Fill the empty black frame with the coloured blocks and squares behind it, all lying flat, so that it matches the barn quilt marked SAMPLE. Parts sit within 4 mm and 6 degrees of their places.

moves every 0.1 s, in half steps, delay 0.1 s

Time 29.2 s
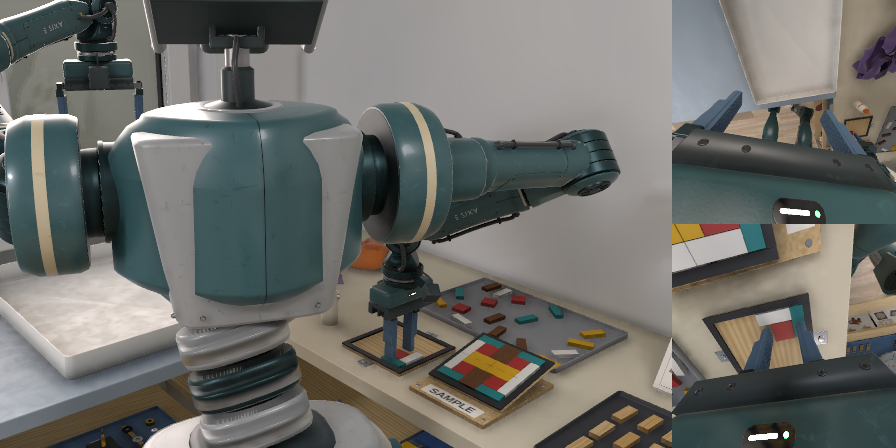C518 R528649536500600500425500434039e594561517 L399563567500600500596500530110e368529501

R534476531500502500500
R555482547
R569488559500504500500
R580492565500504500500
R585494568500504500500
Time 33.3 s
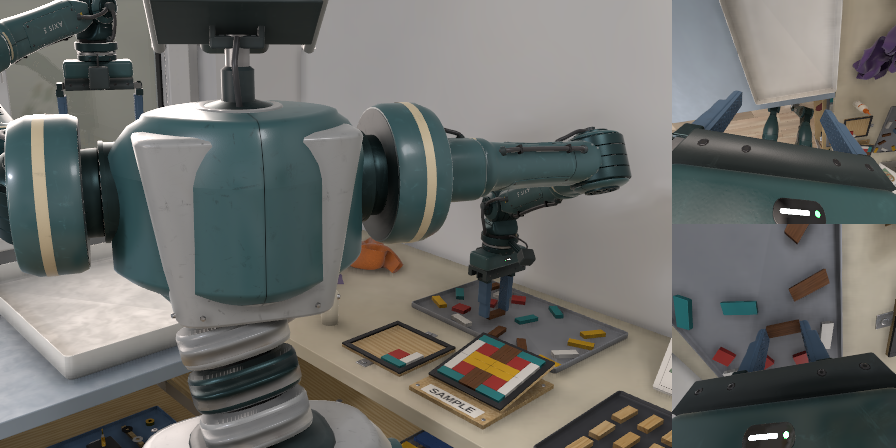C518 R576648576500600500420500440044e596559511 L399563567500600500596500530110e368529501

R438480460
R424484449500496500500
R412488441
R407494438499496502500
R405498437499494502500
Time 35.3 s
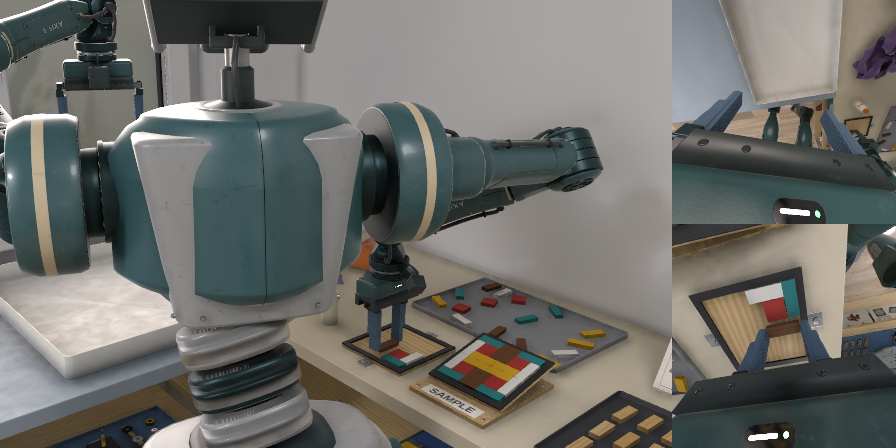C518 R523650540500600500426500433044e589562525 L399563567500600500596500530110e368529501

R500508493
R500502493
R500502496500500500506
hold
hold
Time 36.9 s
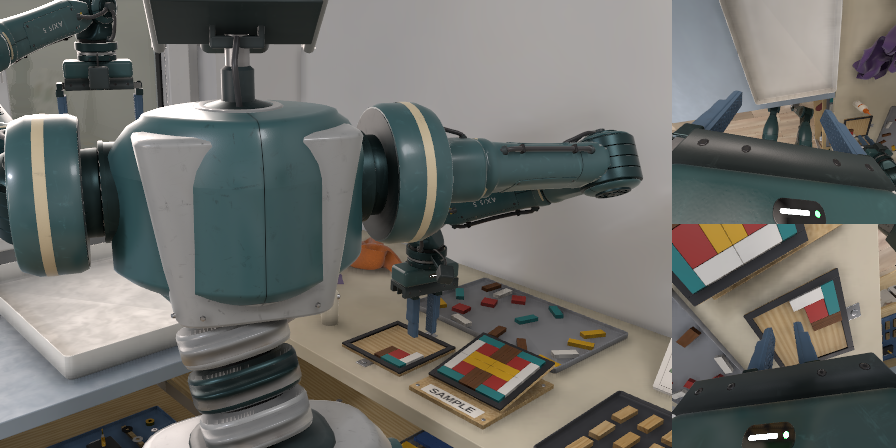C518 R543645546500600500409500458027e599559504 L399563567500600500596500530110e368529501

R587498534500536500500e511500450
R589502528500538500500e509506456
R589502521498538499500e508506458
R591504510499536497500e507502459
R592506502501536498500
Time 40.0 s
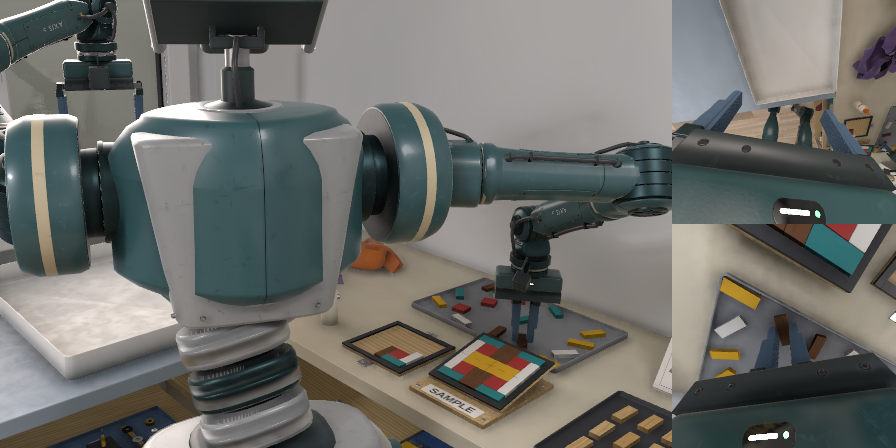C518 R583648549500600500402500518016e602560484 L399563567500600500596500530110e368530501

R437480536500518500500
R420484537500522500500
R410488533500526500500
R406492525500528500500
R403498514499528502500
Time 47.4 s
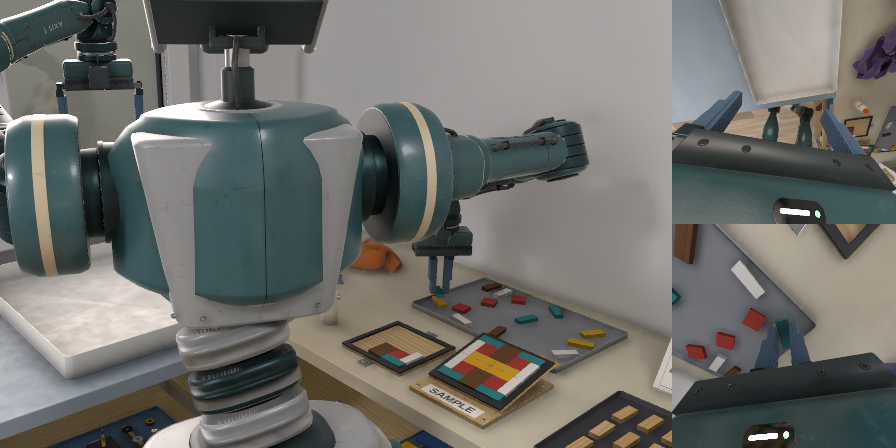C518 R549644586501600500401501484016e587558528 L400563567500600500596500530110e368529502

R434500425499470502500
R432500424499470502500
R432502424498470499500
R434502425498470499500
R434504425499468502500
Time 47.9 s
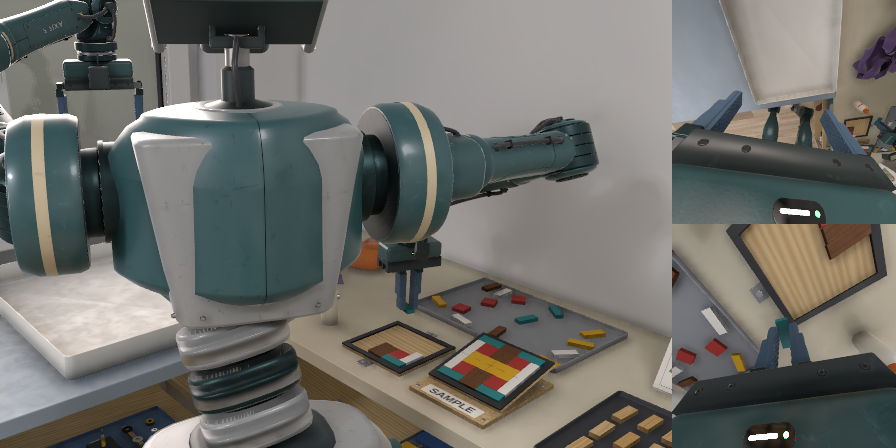C518 R531644566501600500410501457016e588558527 L399563567500600500596500530110e368529501

R436506426499470502500
R441510432500472500500
R449512442500476500500e476504530
R463514457499482502500e477504525
R475512472499488502500e483500520
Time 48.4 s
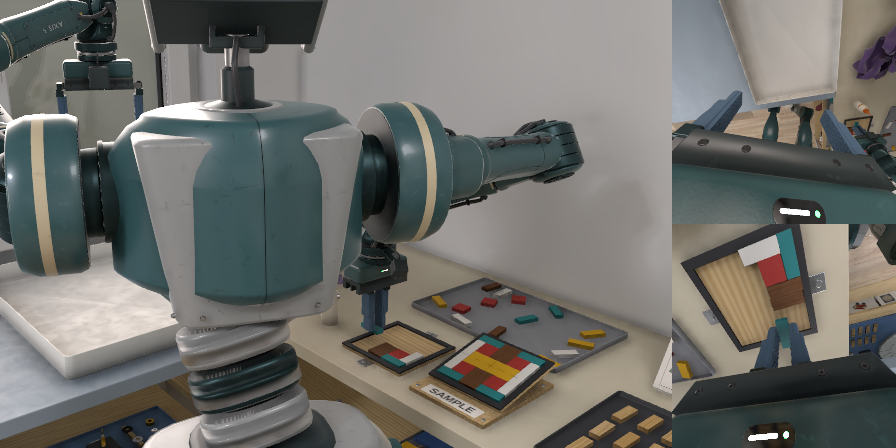C518 R516646548500600500423500436016e583560533 L399563567500600500596500530110e368529501

R488508485e488502511
hold
hold
hold
R502510501
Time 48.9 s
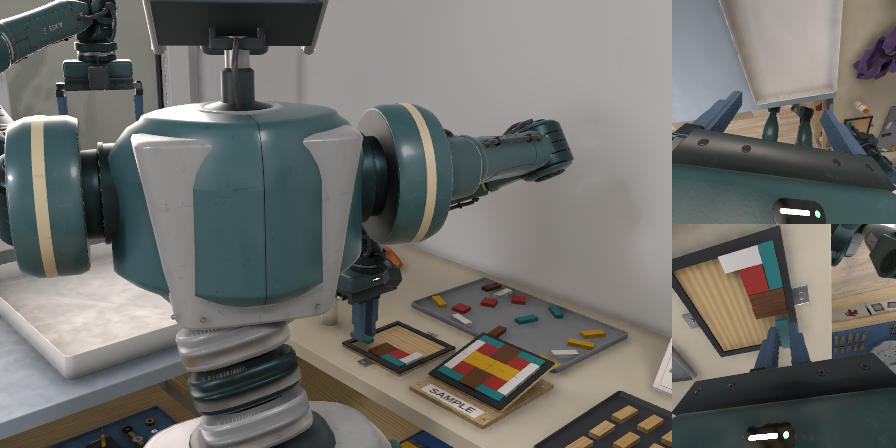C518 R513648545500600500426500433016e581560535 L399563567500600500596500530110e368530502

R503518499
R504514498
R504506493
R502506494
R498508496
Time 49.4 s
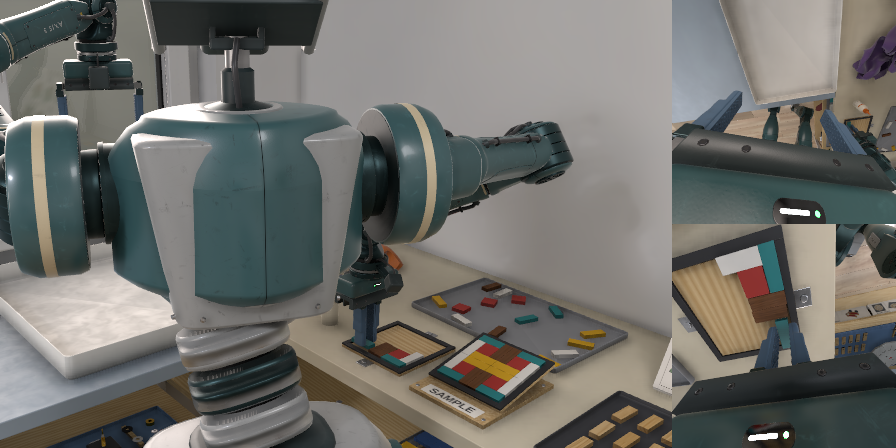C518 R514650545499600500426500433016e581561535 L399563567500600500596500530110e368530502

hold
R499502497501500498510
R499502497501500498506
hold
hold
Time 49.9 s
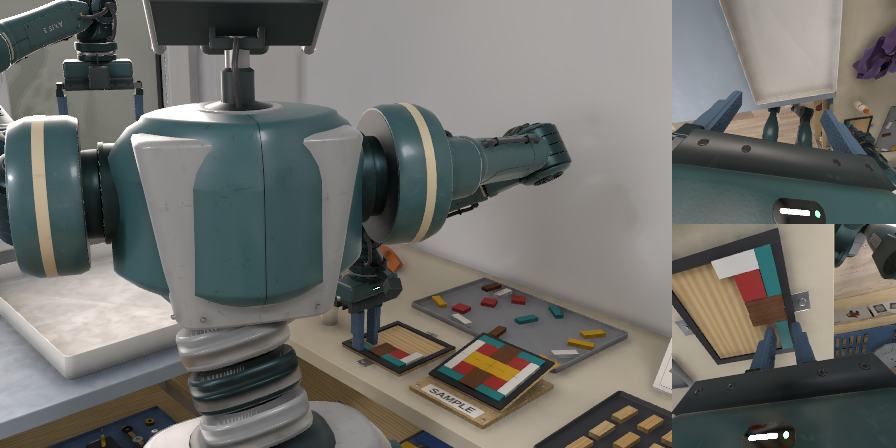C518 R514651544500600500426500433026e580562536 L399563567500600500596500530110e368530502

hold
hold
R500498500
R500490500
R503480502500500500514
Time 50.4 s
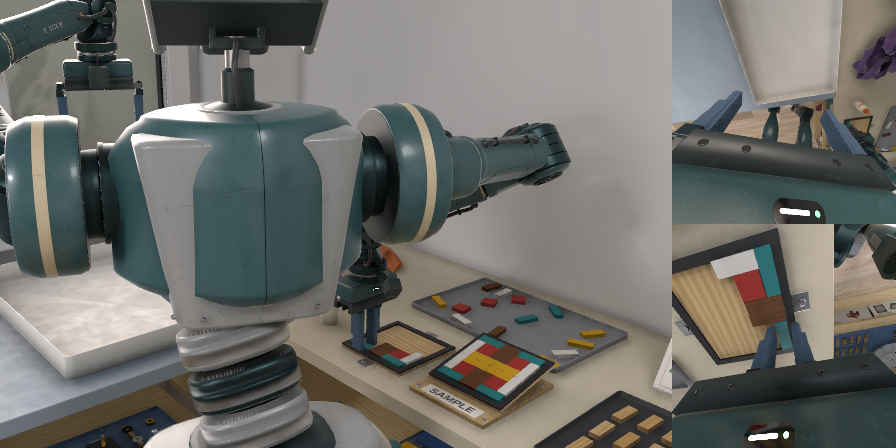C518 R514651544500600500426500433022e581562535 L399563567500600500596500530110e368530502

R517476514499496502500
R538476526499492502500
R558480539500490500500
R573486549500486500500
R582492557500484500500
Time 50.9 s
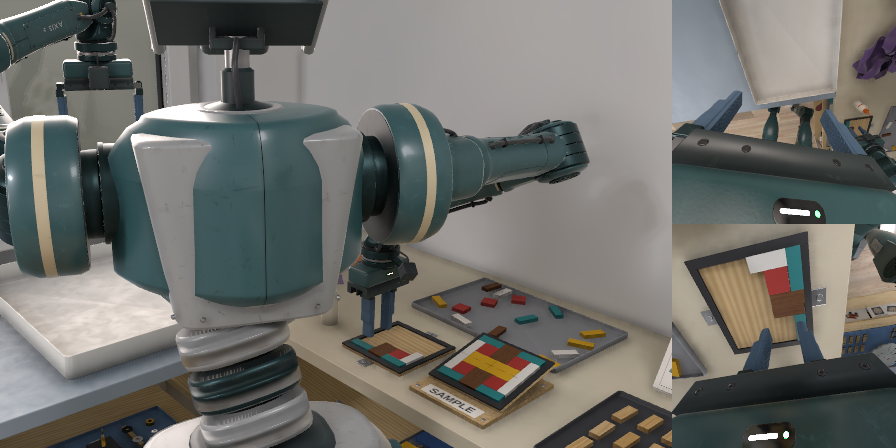C518 R523645550500600500430500429036e589559525 L399563567500600500596500530110e368530501

R589496561500482500500
R591498563500482500500
R592498561500482500500
R592498561501482498500
R592500561501482498500
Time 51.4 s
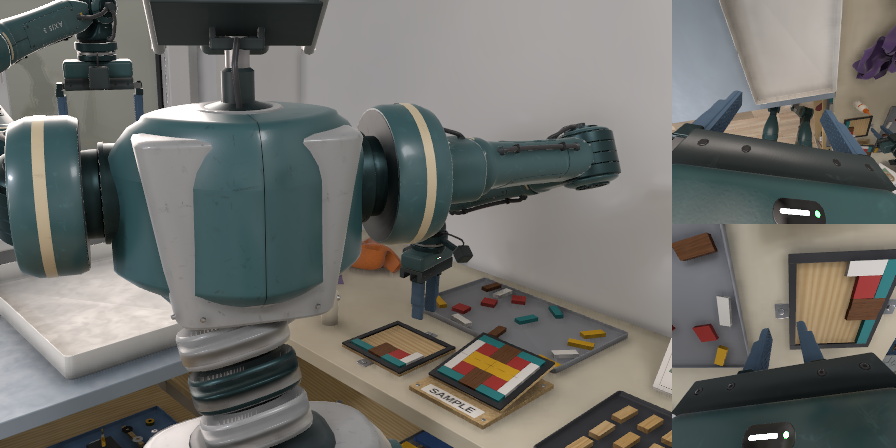C518 R547644567499600500442499419036e595559516 L399563567500600500596500530110e368530501

R591502563500482500500
R591502563500482500500e496496514
R591502563501480498500e492494521
R591502563501480498500e487494527
R591504563501482498500
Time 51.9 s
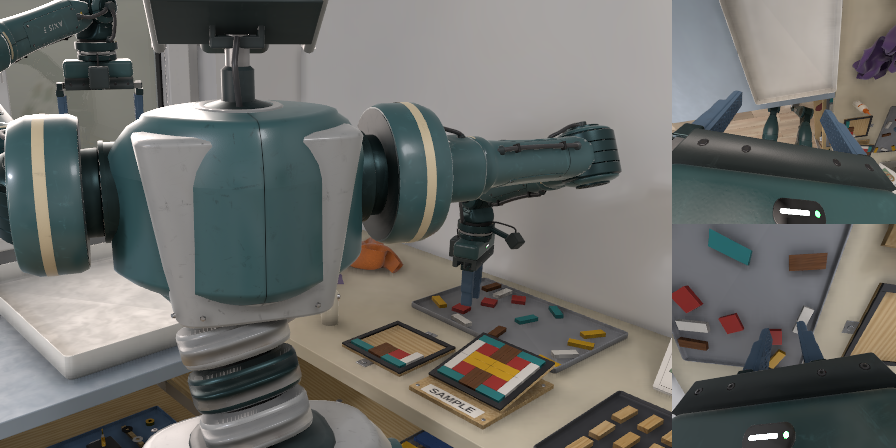C518 R571645584500600500457500410036e593558519 L399563567500600500596500530110e368529501

R589504561501482498500
R583508555500484500500
R571512548502486501500
R553514536503490499500
R534512524501494498500
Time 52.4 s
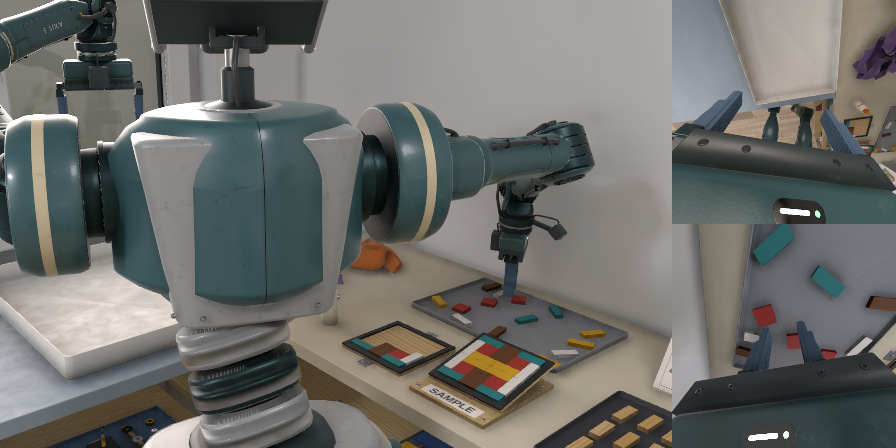C518 R592647598499600500470500405036e585561530 L399563567500600500596500530110e368529501

R517508511501496498500
hold
hold
hold
R502510501
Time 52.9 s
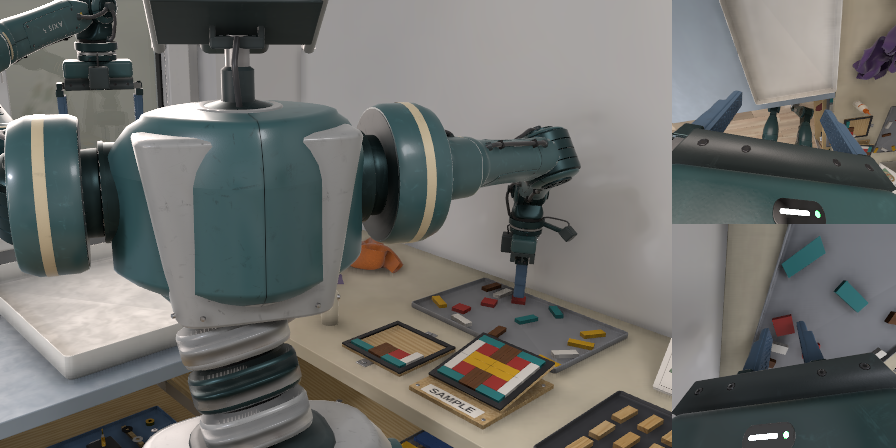C518 R595648600500600500472500404036e584562532 L399563567500600500596500530110e368529501

R502520501
R500518500
R501512498
hold
R500502500498500499500
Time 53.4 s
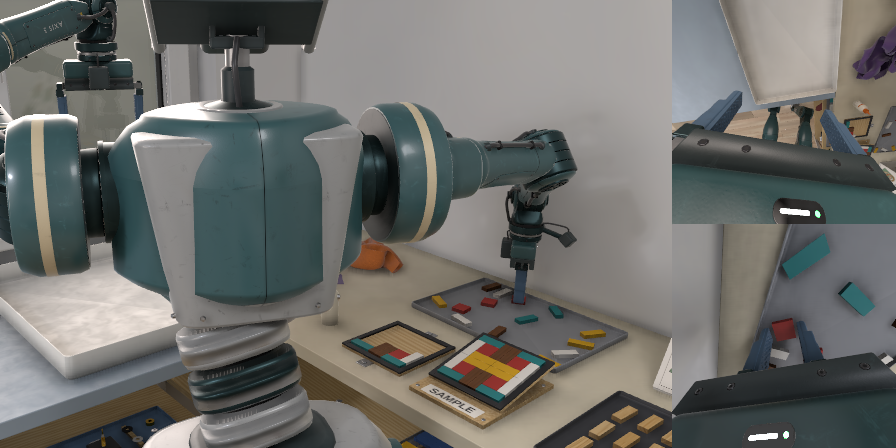C518 R595652600500600500472500404036e582564533 L399563567500600500596500530110e368529501

hold
R500500500500500500489
hold
hold
hold
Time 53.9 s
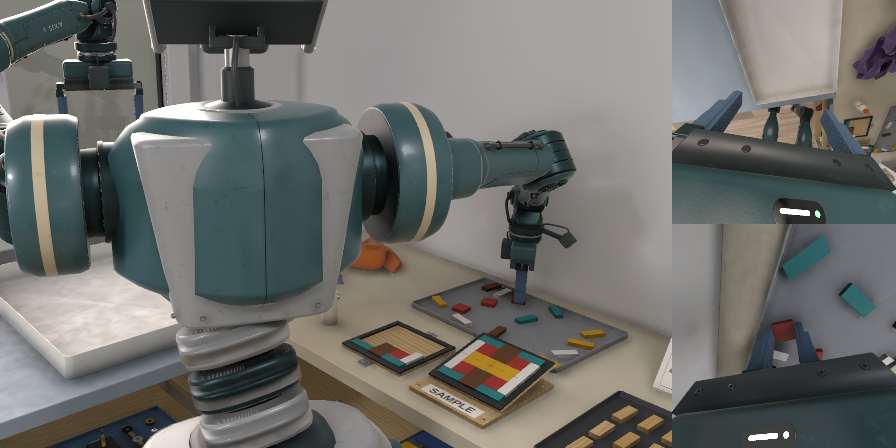C518 R595652600500600500472500404028e582564533 L399563567500600500596500530110e368529501

R500494500
R500484500
R490476494500502500500
R473474483500506500500
R454476468500510500500
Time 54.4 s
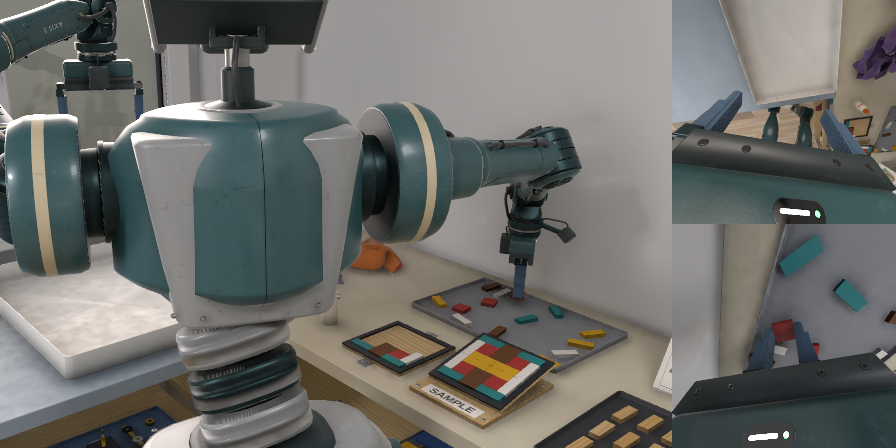C518 R593648599500600500470500405028e585561530 L399563567500600500596500530110e368529501

R437482457499512502500
R424488449499514502500
R416492446497516501500
R412494444498518499500
R413496442500518500500
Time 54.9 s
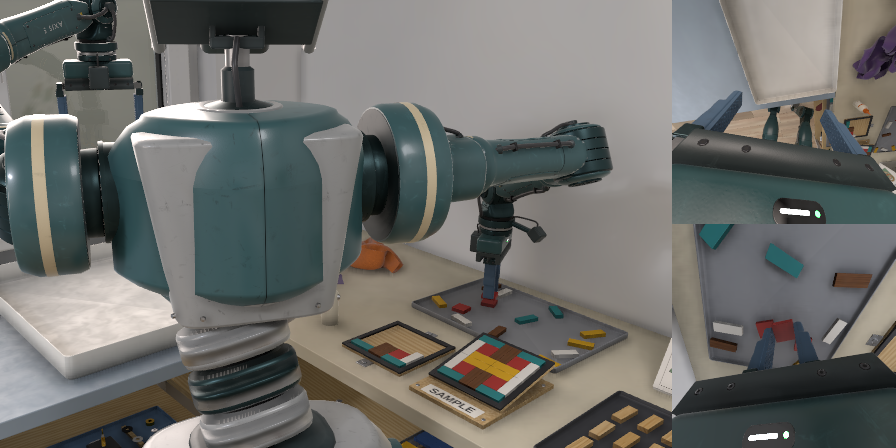C518 R573644586501600500458500409028e593559519 L399563567500600500596500530110e368529501

R413498442499518502500
R413500442499518502500
R413502442499518502500
R413500442499518502500
R414500445500518500500e493494515
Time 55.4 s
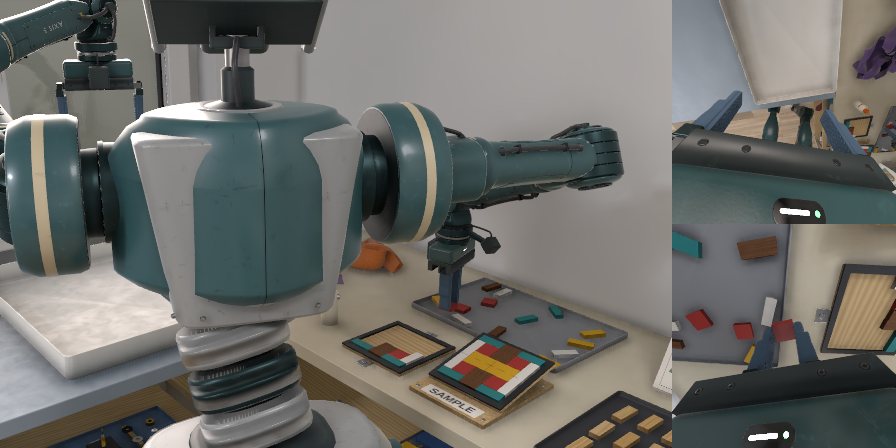C518 R550644570500600500443500418028e594559516 L399563567500600500596500530110e368529502

R414502445500518500500e489494524
R413504442499518502500e484498532
R415504443499518502500e478500538
R419506448500518500500
R429510452498516499500
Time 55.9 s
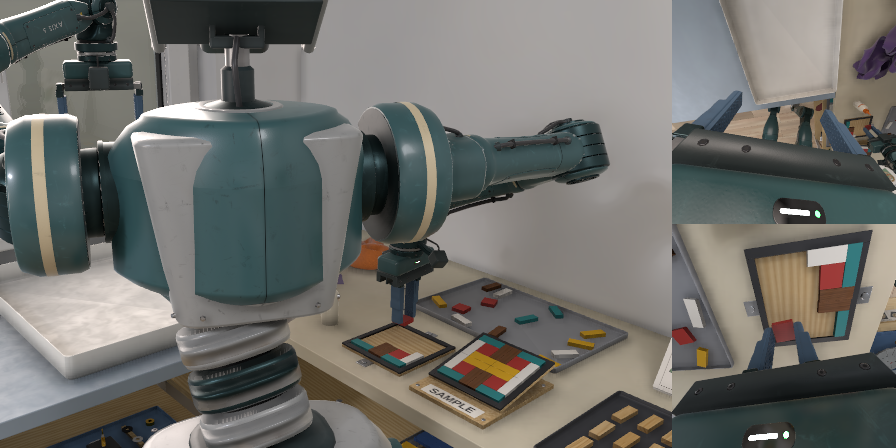C518 R528645555500600501431501428028e589558525 L399563567500600500596500530110e368529501

R442514461498512499500
R460514474499510502500
R476512485
hold
hold
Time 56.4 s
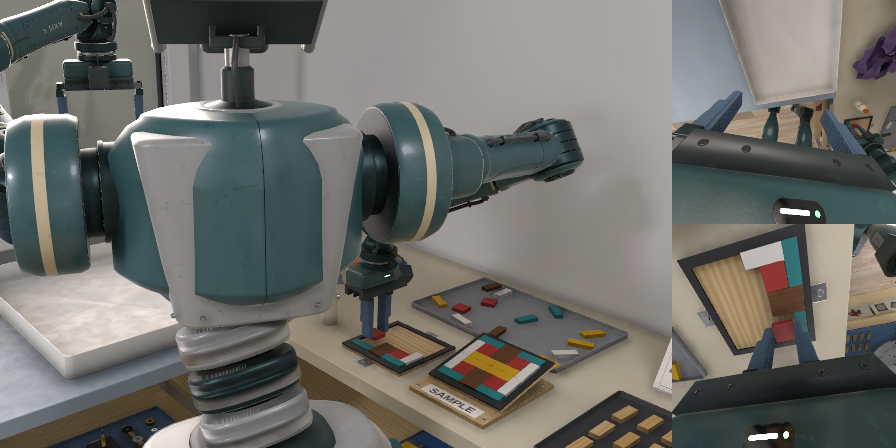C518 R518648549500600500426500433028e584559532 L399563567500600500596500530110e368529501

hold
R501510498
R502520497
R502518494501502498500
R500508493
R500502493500500500500
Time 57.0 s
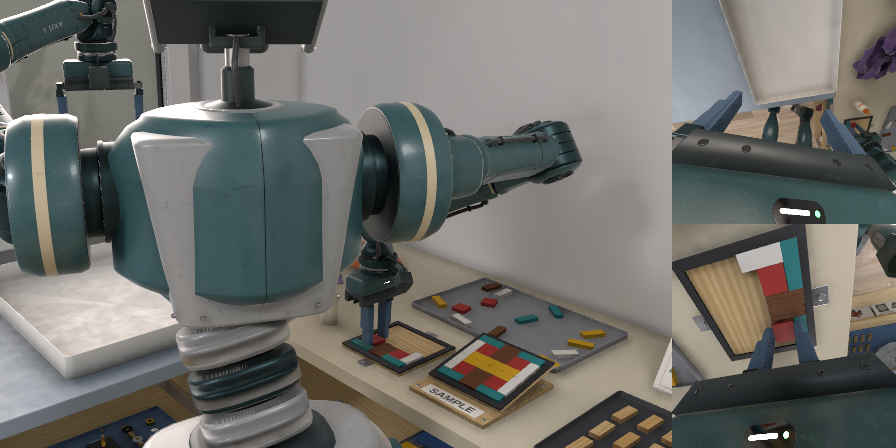C518 R518651548500600500425500434028e583561532 L399563567500600500596500530110e368529501

R500502496500500500510
R501502498500500500506
hold
R500500500
R500498500
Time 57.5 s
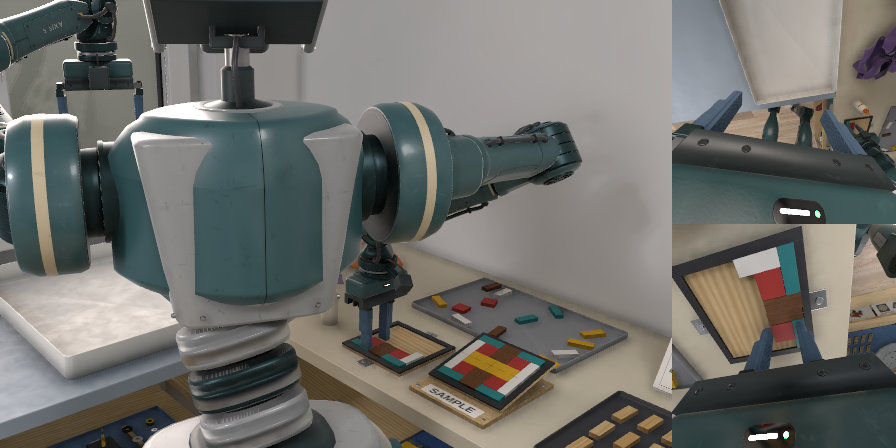C518 R518651547500600500425500434034e584561532 L399563567500600500596500530110e368529501

R500490500
R501482503500500500494
R513476518500504500500
R527476536500510500500
R538482555500516500500
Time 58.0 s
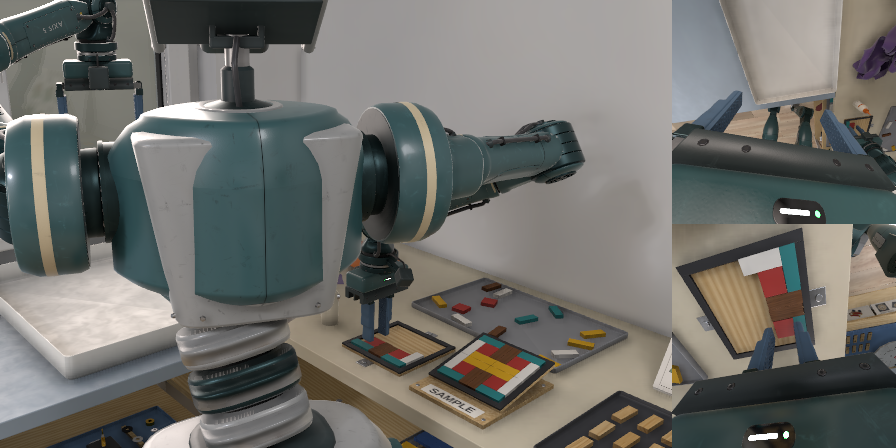C518 R520647549500600500424500435028e586559529 L399563567500600500596500530110e368529501

R550488567500520500500
R556492579500522500500
R560496584500524500500
R560500584500524500500e497492505
R560502584500524500500
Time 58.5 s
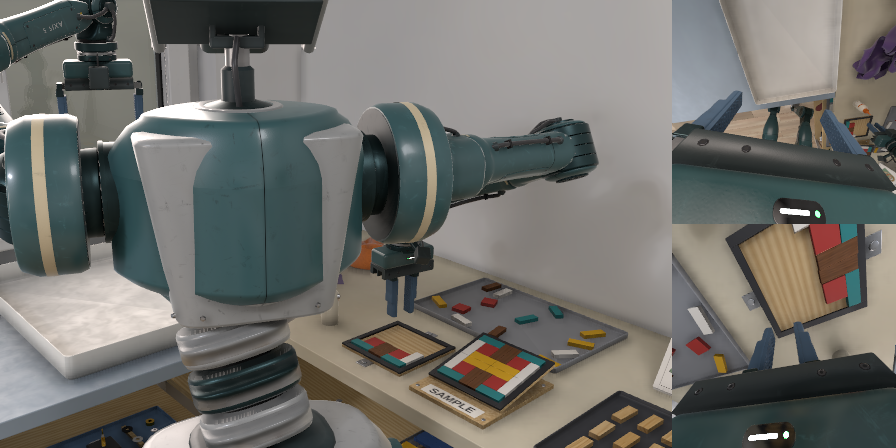C518 R534645569500600500413500451028e588558526 L399563567500600500596500530110e368529501

R560504584500524500500
R560506584501524498500
R556508576501522498500
R546512565502518501500
R535514546502514501500
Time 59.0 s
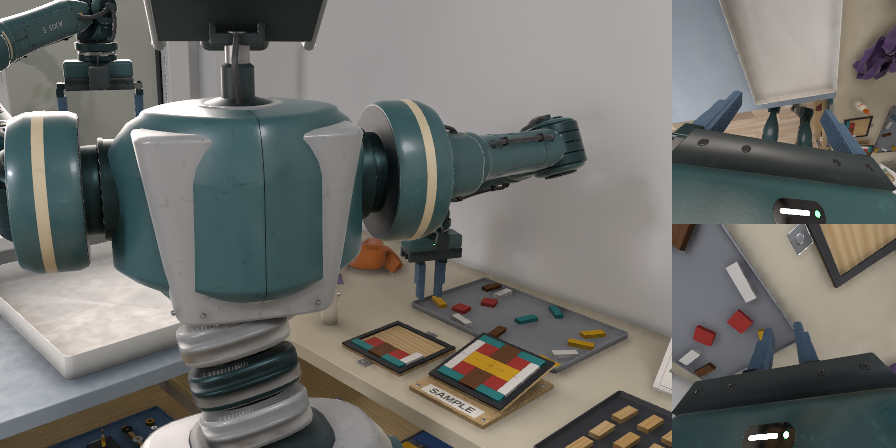C518 R549646591500600499404500471028e584559532 L399563567500600500596500530110e367529501

R523512531501508498500
R511508516501504498500
hold
hold
hold
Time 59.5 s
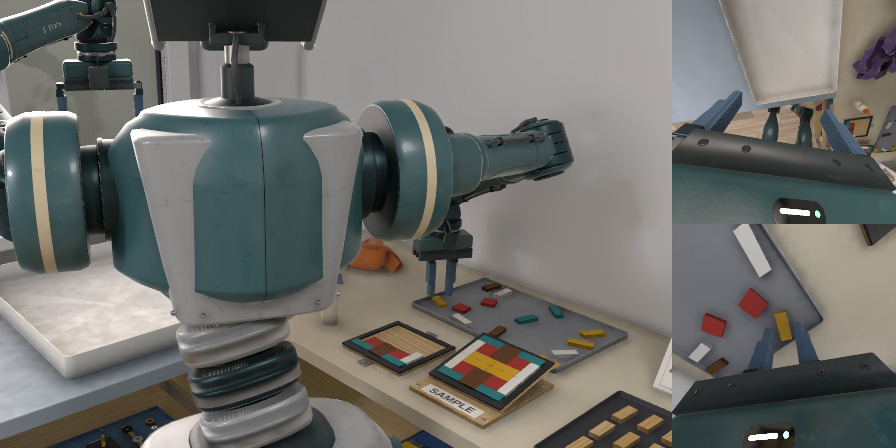C518 R553648596500600500403500476028e582560534 L399563567500600500596500530110e367529501

R500510500
R502518501
R502518501
R500512500
hold
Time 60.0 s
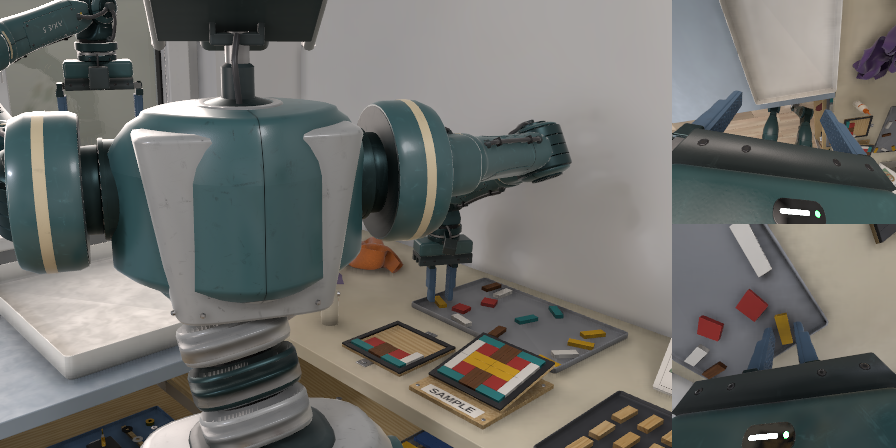C518 R553652596500600500403500476028e581561535 L399563567500600500596500530110e367529501

hold
R500500500500500500485
hold
hold
hold
R500498500
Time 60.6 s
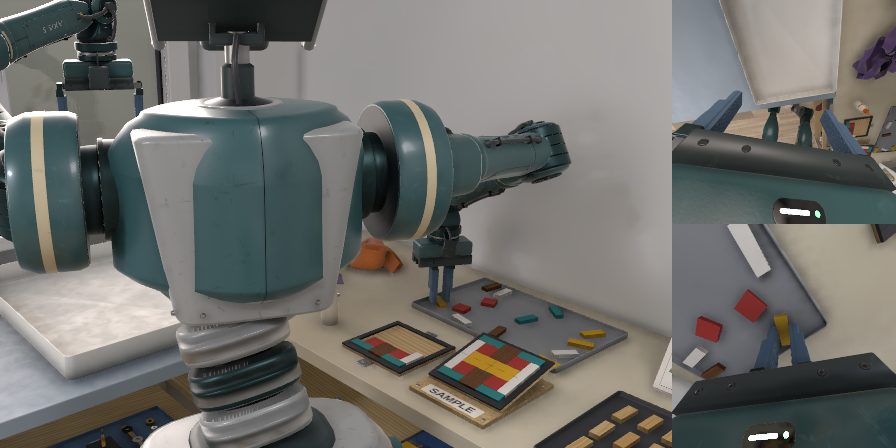C518 R553652596500600500403500476016e581561535 L399563567500600500596500530110e367529501

R500490500
R499478497
R491472480500496500500
R483474460500490500500
R474480441500484500500
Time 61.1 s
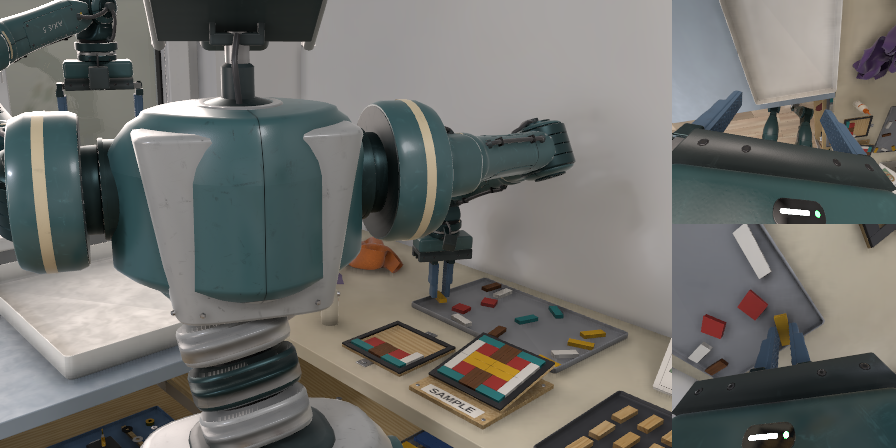C518 R552647594500600500403500474016e584559532 L399563567500600500596500530110e367529501

R469486426500480500500
R463490413497478501500
R461492409497476501500
R461496409500474500500
R461500409500476500500
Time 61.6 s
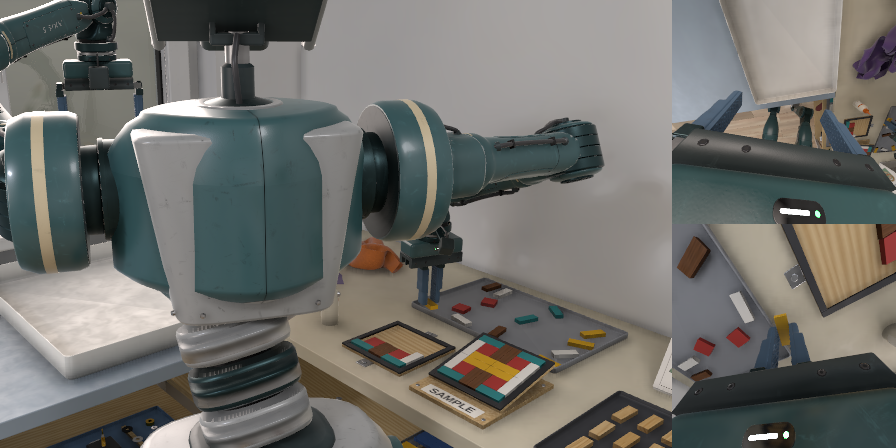C518 R543644572500600500410500456016e592558521 L399563567500600500596500530110e367529501

R462504407499476502500
R461506409497476501500
R466510416498478499500
R470512428500482500500
R478514448499486502500
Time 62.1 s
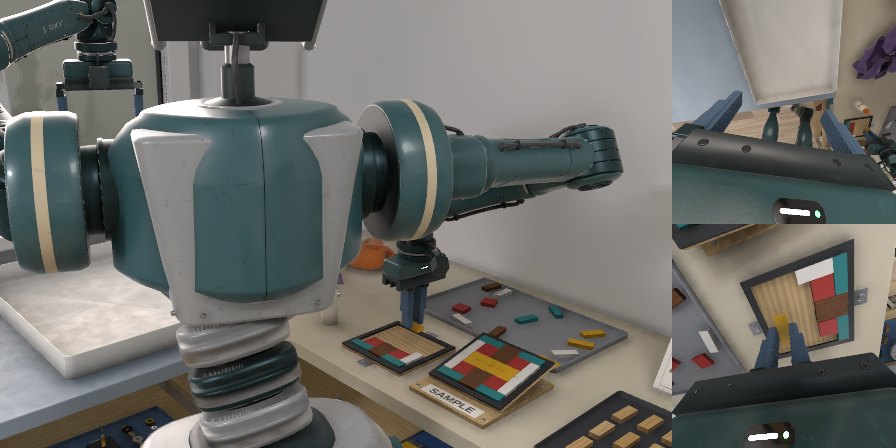C518 R534646549501600500422501437016e594559516 L399563567500600500596500530110e368529501

R485514467499490502500
R494508484
hold
hold
R500500500
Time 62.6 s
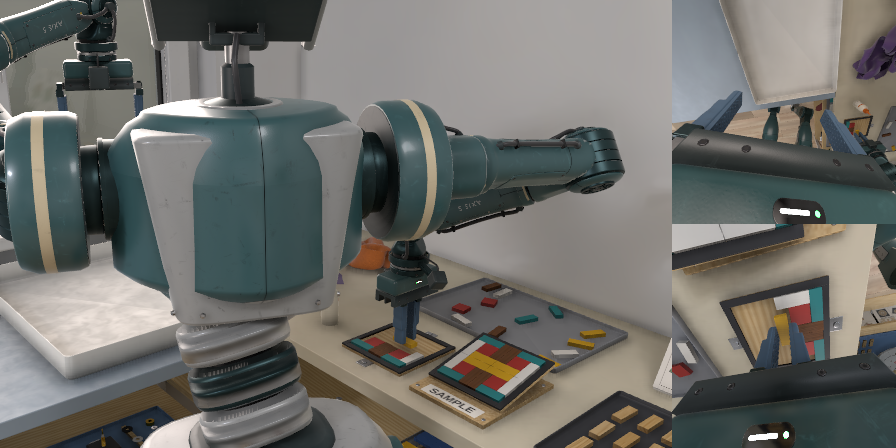C518 R531648543500600500426500433016e594560516 L399563567500600500596500530110e367529501

R500502500
R500512500
R499520497501502498500
R499516494
R500508493
hold
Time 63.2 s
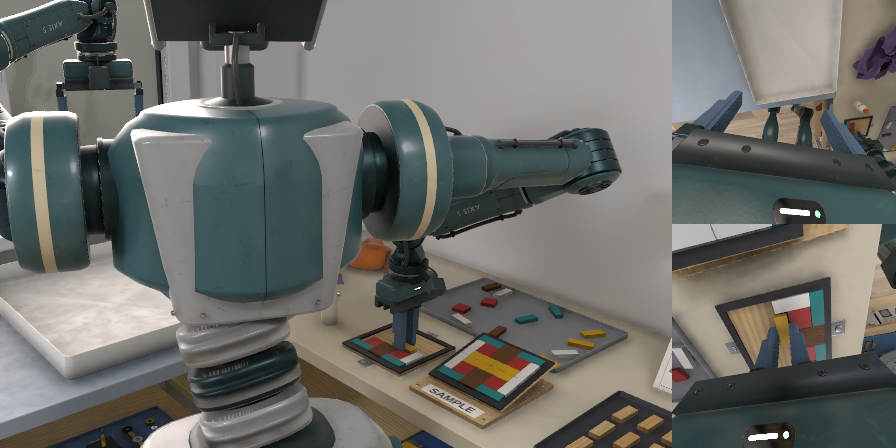C518 R531651542500600500425500434016e594560517 L399563567500600500596500530110e367529501

R500502496500500500510
R501500498500500500506
hold
hold
hold
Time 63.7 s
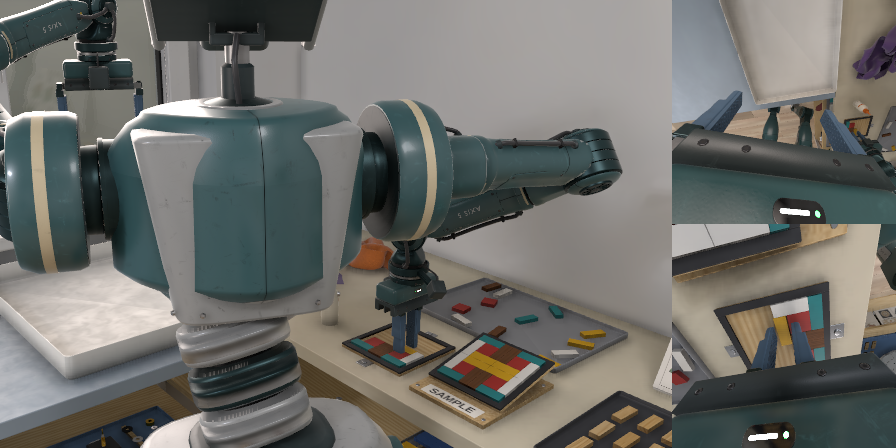C518 R531651541500600500425500434022e594561517 L399563567500600500596500530110e367529501

R499492502
R503482502500500500506
R519476515500496500500
R539476528499494502500
R561482541499490502500
